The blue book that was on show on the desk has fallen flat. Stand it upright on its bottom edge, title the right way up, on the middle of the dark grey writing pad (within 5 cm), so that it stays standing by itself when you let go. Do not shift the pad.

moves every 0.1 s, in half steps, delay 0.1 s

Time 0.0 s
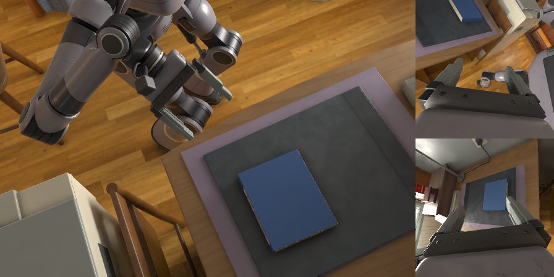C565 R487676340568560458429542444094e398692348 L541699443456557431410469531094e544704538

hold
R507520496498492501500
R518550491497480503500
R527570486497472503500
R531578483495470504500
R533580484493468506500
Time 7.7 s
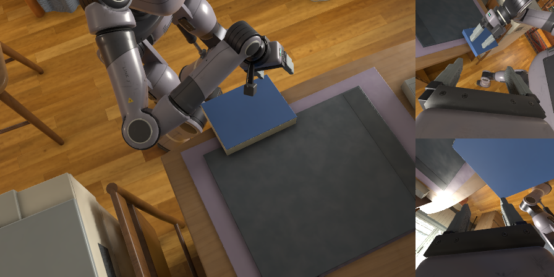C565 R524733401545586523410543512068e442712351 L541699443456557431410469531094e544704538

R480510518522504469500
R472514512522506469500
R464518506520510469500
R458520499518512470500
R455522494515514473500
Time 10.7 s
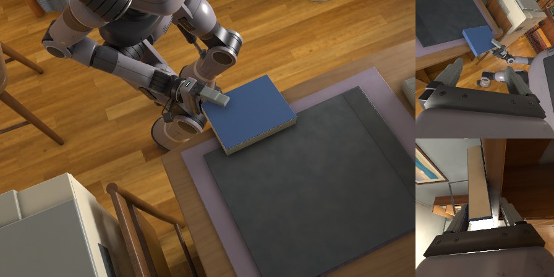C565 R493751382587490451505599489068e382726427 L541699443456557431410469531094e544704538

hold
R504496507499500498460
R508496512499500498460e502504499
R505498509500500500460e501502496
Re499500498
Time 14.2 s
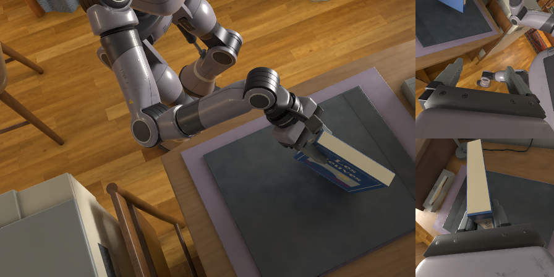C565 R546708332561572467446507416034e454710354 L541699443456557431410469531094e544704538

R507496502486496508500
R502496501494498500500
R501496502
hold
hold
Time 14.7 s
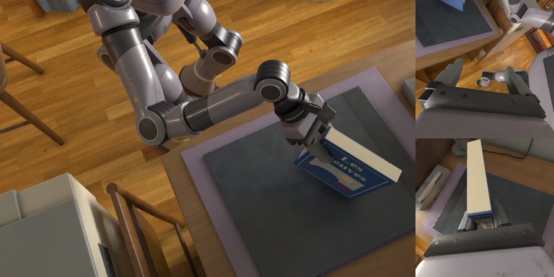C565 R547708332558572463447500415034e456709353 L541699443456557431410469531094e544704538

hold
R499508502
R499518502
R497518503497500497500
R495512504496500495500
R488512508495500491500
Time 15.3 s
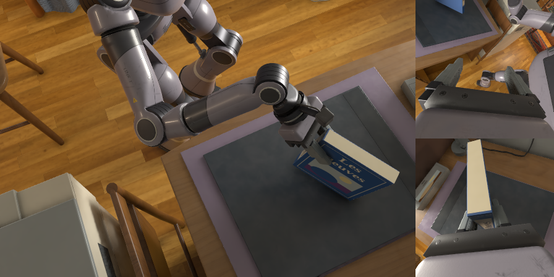C565 R547712333559572463447500415034e453711354 L541699443456557431410469531094e544704538

R478514510492500486500e458530506
R473516514489500484500
R475518513492502486500
R480514510495502489500
R486512508496500495500
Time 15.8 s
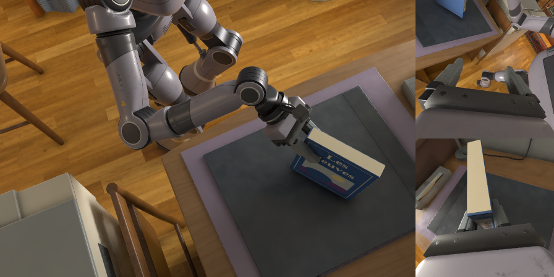C565 R541716336568560457447500415034e440719356 L541699443456557431410469531094e544704538

R493506504498500499500
R497504503
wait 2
R500504500503500503540
R500504500503500503540
R500504500503500503540
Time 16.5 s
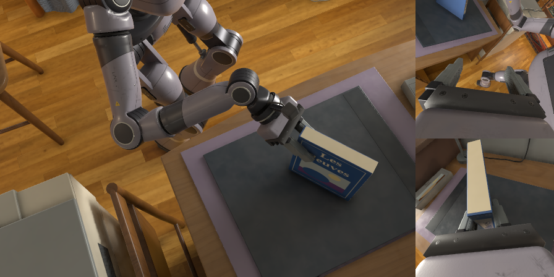C565 R540717337570557456447500415034e438719356 L541699443456557431410469531094e544704538

R500504500503500503540
R500502500501500504540
R500498500501500502512
hold
R500500500
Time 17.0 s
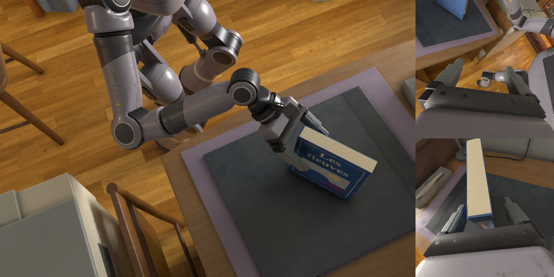C565 R540718337569559457447500415082e439719356 L541699443456557431410469531094e544704538

R488486508
R464458521
R447436532
R439430536
R439428536
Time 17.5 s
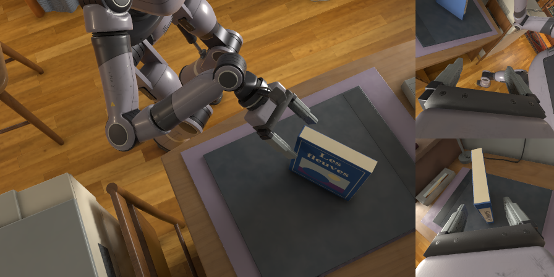C565 R530706343569558457447500415082e435716353 L541699443456557431410469531094e544704538

R439428536e490462474
R454446528e488458472
R477476513e493474483
Re498492494
hold
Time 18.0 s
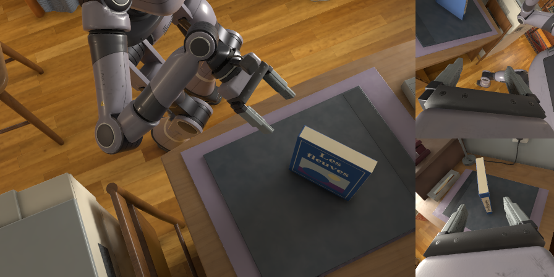C565 R520695349569559457447500415082e433709348 L541699443456557431410469531094e544704538

hold
hold
hold
hold
hold
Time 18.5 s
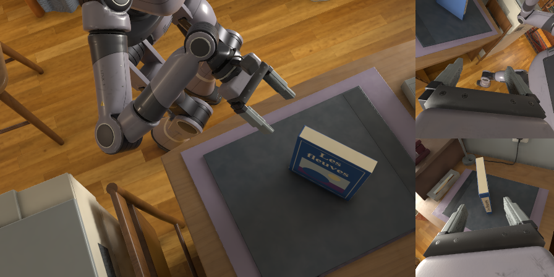C565 R521695349569559457447500415082e433709348 L541699443456557431410469531094e544704538

hold
hold
hold
hold
hold
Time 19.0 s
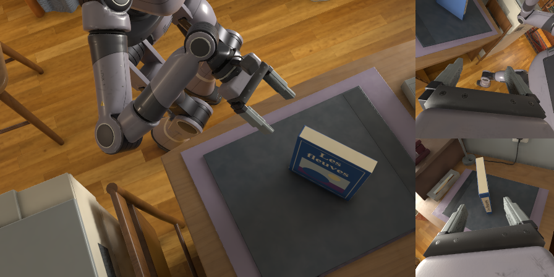C565 R521695349569559457447500415082e433709348 L541699443456557431410469531094e544704538

done
